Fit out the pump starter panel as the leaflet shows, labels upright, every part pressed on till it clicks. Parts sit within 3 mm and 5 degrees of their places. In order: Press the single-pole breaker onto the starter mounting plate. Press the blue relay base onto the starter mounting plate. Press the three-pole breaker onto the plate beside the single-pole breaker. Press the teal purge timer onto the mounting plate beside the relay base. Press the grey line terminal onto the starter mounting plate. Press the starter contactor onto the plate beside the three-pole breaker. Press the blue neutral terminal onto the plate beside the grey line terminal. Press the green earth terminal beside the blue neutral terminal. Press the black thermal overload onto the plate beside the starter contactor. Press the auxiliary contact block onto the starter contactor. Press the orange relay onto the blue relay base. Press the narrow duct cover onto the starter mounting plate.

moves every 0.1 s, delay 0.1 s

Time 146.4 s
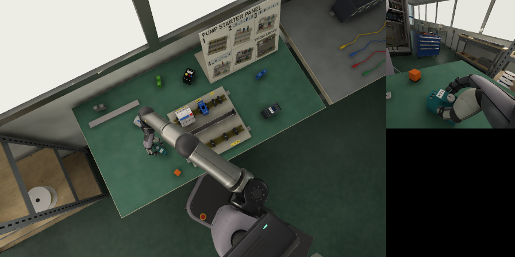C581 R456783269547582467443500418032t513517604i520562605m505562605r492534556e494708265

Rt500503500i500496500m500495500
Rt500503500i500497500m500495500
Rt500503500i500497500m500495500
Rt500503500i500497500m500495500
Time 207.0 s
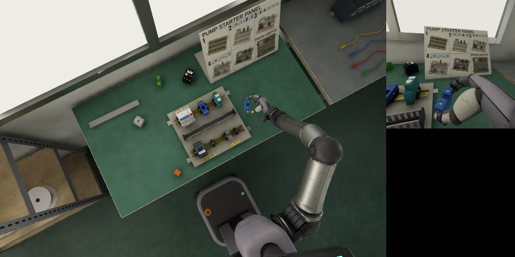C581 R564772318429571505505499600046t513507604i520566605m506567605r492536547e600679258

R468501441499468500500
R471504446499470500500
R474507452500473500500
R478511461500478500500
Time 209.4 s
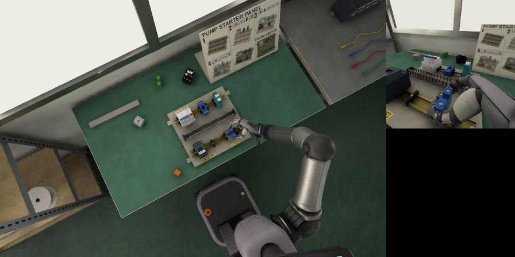C581 R547781289437571468454499589046t513507604i520566605m506567605r492536547e597682260

R499513499
R500509499
hold
hold
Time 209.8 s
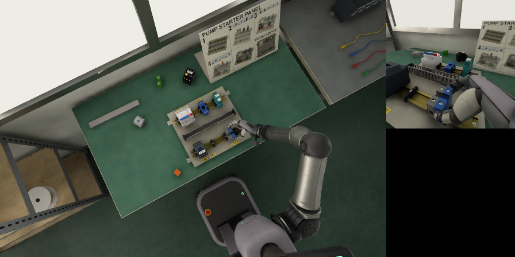C581 R547785289437571468454499589046t513507604i520566605m506567605r492536547e596686262

Rt503523497m499488497
hold
hold
R499502499t503533492i499483497m499484495
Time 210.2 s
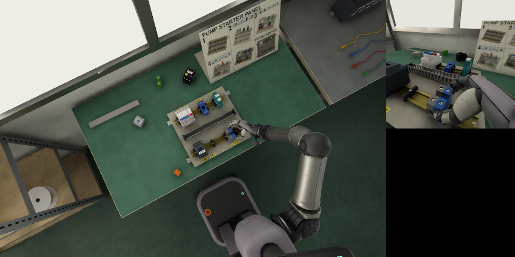C581 R547786289437571468454499589046t514507605i520567605m505566605r492536547e596687262

R499503498t503539489i498480496m499481493
R498505498t503540488i498479495m500480493
R498507498499500500500
R498509498
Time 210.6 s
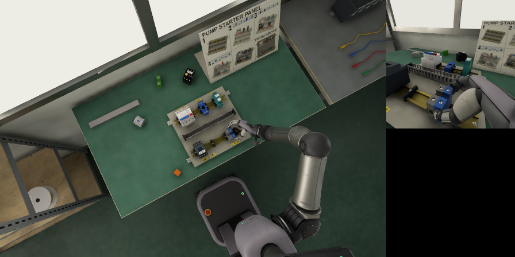C581 R547786289436571469454499589045t515508605i520567605m505566605r492536547e596687263

R497510498
R497511497
Rt500540488
R497510497
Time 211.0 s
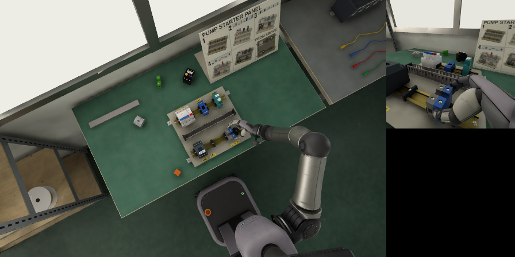C581 R547787290436570468454498589045t516508604i521566605m506566604r492536547e596688263

hold
R498505497
R498501498
R499497498
R500494499
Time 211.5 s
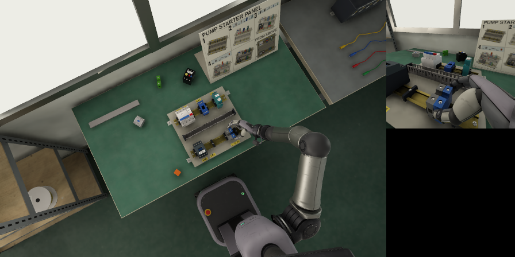C581 R547786290436570468454499589045t515508604i521566605m506566604r492536547e596688263

hold
R500495499
hold
Rt504540488m499481494
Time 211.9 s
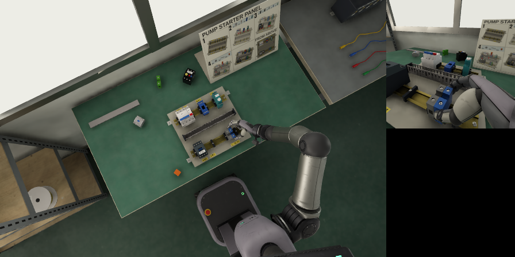C581 R547786289437570468454500589045t513508604i520566605m505566605r492536547e596687262

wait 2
R500499499t502522497i499489499m500490498
R500500499t501500500i501500500m501500500
R500501498t500499500i500501500m500501500
Rt500498500i500503500m500502500
R500500498t500497500i500503500m500503500
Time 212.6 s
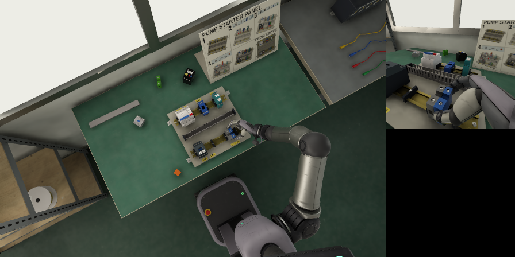C581 R547786290436570468454499589049t513506605i520568605m505568605r492536547e596687263

R500498499t500493499i500508500m500508500r500499502
R499489499t500490499i500513500m500514500r500499504
R499479501t499493500i500509500m500510500r500499504
R498466506501502500500t499498501r500499505
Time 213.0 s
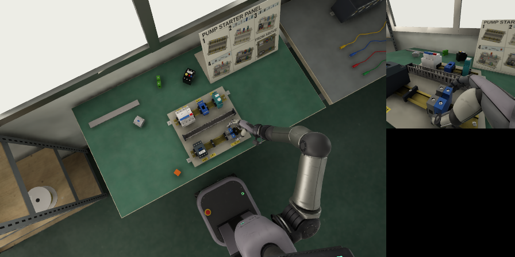C581 R547785289437570468454500589065t513499604i520577605m505576605r492535549e596686262

R496457514501504499500r500499504
R493454527501508498500t500502500r500499504
R491456538501511498500
R490462547501514497500
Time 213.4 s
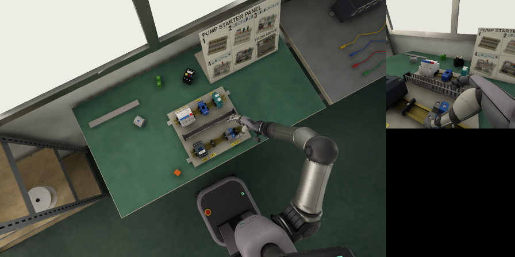C581 R546773294436571471458499591071t512497605i520581605m505581605r492534554e596677257

R489468550501515498500
R489476549501514498500
R490481545501513498500
R491486539501512498500
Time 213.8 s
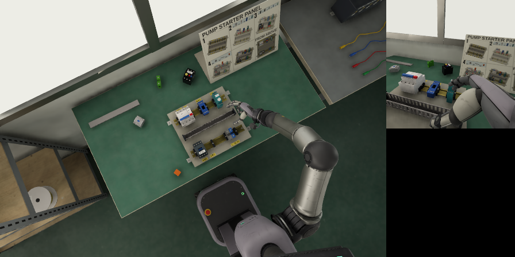C581 R543763309434573481472500596071t512498604i520581605m505581605r492533555e592673254

R492490532500510498500
R494493524500508498500
R495495518500506499500
hold
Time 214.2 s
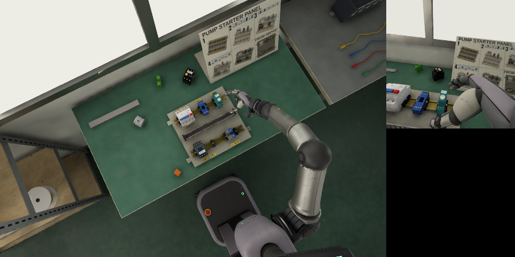C581 R541760321434574488483500598071t512498604i520581605m505581605r492533555e588674255

R498498505
hold
hold
hold
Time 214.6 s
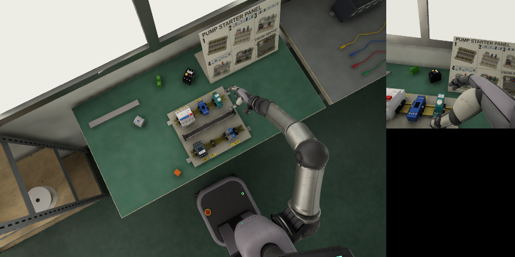C581 R540759324434574490486500599071t512498604i520581605m505581605r492533555e587675255

B501500501
B506501510
B516504525
B527507543
B536509556
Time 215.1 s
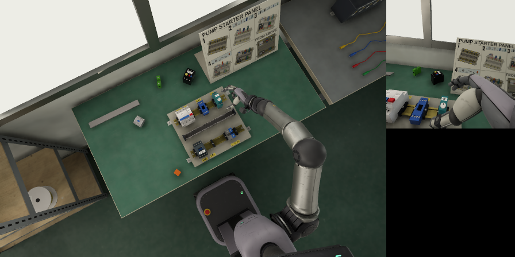C581 R534758324434574489483500598071t512498604i520581605m505581605r492533555e582675258

B541510563
B541510564
B537509559
R501497497501500500500 B530507548
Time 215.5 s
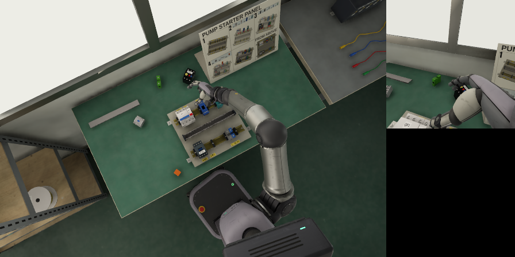C581 R493759330437575477465500594071t512498604i520581605m505581605r492533555e554675272

B520505532
B508502514
hold
R504498497
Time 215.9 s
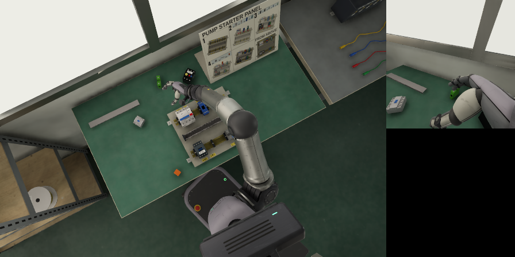C581 R470759329440575471456500590071t512498604i520581605m505581605r492533555e537674277

hold
hold
hold
hold
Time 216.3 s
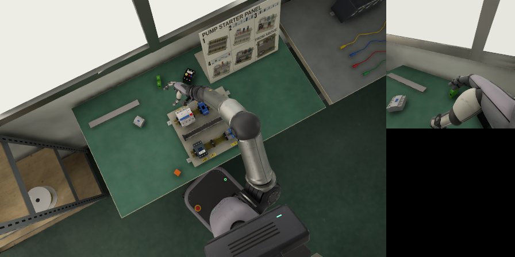C581 R472759328440575471456500590071t512498604i520581605m505581605r492533555e538675277

hold
R495502507500503500500
R489506518501506499500
R481512531501510498500
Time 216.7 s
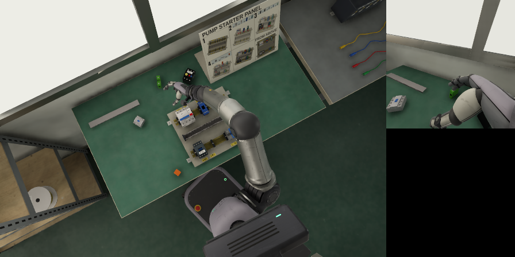C581 R472759329440575471457500590071t512498604i520581605m505581605r492533555e537675277

R476517540501513497500
R472522546501516497500
R471526548501517497500
R473528546501516497500
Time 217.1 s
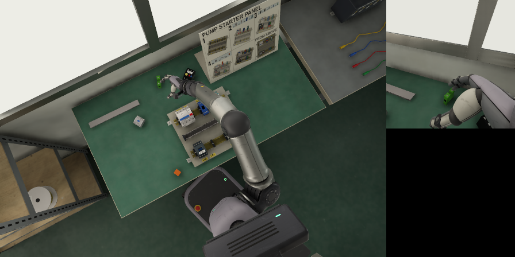C581 R465764341439576479468500595071t512497604i520581605m505581605r492534555e531684280

R476529541501514498500
R481529532502511499500
R485527523502508499500
R490522513501506499500
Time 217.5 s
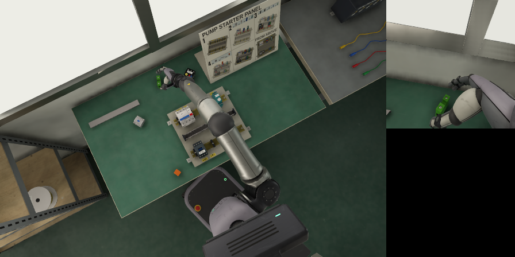C581 R458774355439578489483501599071t512497604i520581605m505581605r492534555e522701282

R494517507
R496511502
hold
R499503499
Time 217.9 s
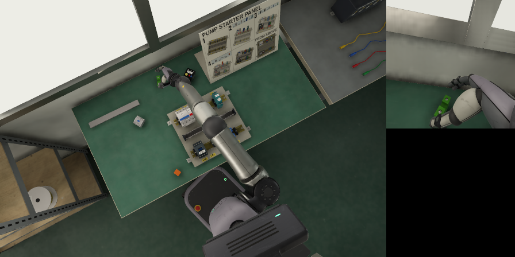C581 R455780359439579492488500599071t512497604i520581605m505581605r492534555e518711282

hold
hold
R500499499
hold
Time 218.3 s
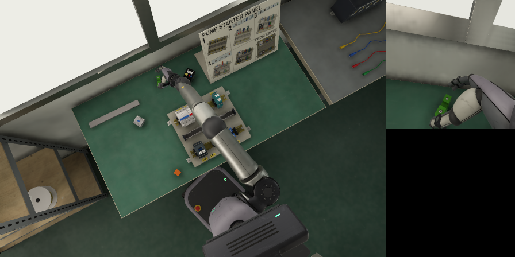C581 R455781359439579493488500599071t512497604i520581605m505581605r492534555e518712282

hold
R500508499
R500517499500501501500
R500522499
R500519499
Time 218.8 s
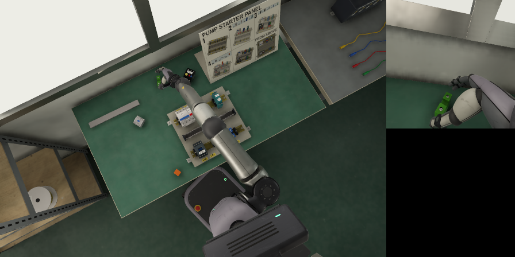C581 R455785359439579493489500599071t512497604i520581605m505581605r492534555e518714282

R501513499501501500500
hold
hold
hold
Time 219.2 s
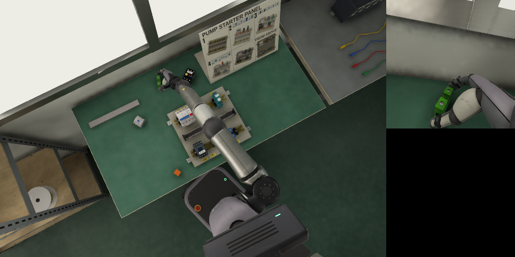C581 R455789359438579494490500599071t512497604i520581605m505581605r492534555e519719283

hold
Rt500505500i500496500m500496500
Rt500506500i500495500m500495500
Rt500506500i500495500m500495500
Rt500505500i500495500m500495500
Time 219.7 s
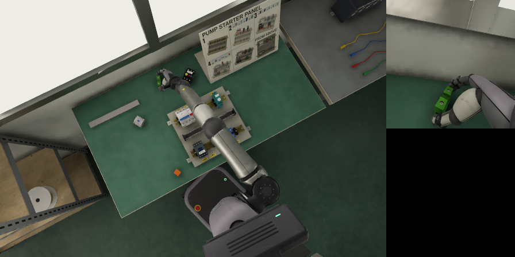C581 R455789359438579494490500599062t513502604i520577605m505577605r492534555e519719283

Rt500505500i500495500m500495500
Rt500505500i500495500m500495500
Rt500505500i500495500m500495500
Rt500505500i500495500m500495500
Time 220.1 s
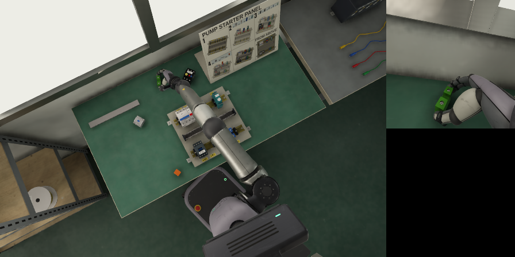C581 R455789359438579494490500599051t513508604i520571605m505571605r492534555e519719283

Rt500499500i501500500m500498500
Rt500508500i500497500m500497500r500500499
Rt501517498i499493499m500494498r500500498
Rt502524496i499489499m500490498r500500497
R500497499
R501488498t502523496i499488499m500488498r500500498
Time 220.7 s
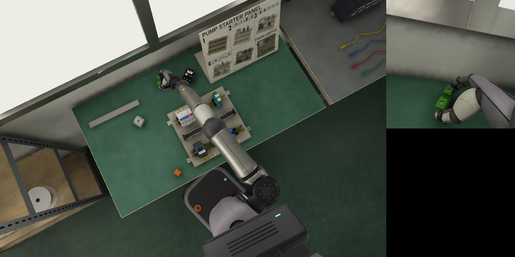C581 R455789359438579494490500599047t513510604i520569605m505569605r492534553e519719283

R505476496t501522496r500500498
R515465490500499500500r500500498
R526460481500497500500
R537460471500495500500r500500498
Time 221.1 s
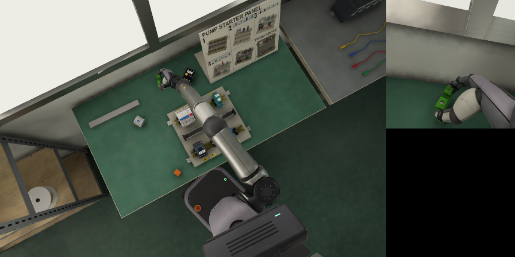C581 R456784359438579494490499599046t513510604i520569605m505569605r492534551e520712283

R545463464500494500500
R552468460500493500500
R556473459500494500500r500501499
R558477459500494500500e524451483
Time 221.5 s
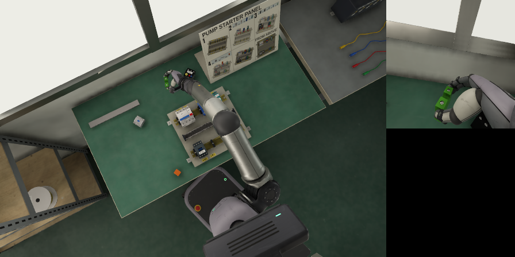C581 R469772349439579491484499599046t513510604i520569605m505569605r492534549e527690282

R559481459500494500500e526457484
R560483459500493500500r500501499e528462485
R560485459499493500500e531467486
R560487458499493500500
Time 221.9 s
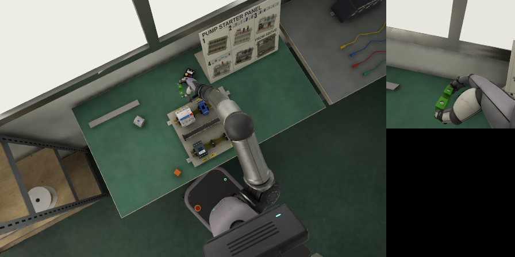C581 R487766337439579487478499598046t512510604i520569605m505569605r492535548e535675276

R560489458499493500500
R560491458499493500500
R560492458500493500500
R560494458500493500500
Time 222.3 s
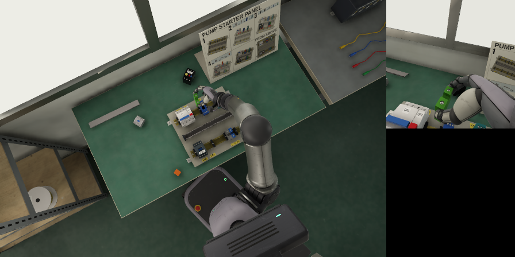C581 R506762324441579483471499596046t512510604i520569605m505569605r492535547e545666272

R560495457499493500500
R559497457499493500500e519491492
R559499457499493500500e510496496
R559501458499493500500e507500501
